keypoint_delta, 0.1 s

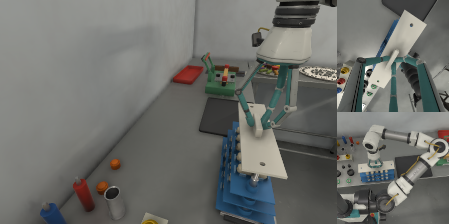R 208 231 325, 0 100 1, 95 0 -32, 10, tips 0 -16 199, 6 6 197, -6 7 197. Base. Camera 414, -1 52 86, 100 2 0

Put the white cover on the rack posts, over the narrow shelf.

R501502499508500496490500502t500510497i495494497m506494497 B500500500
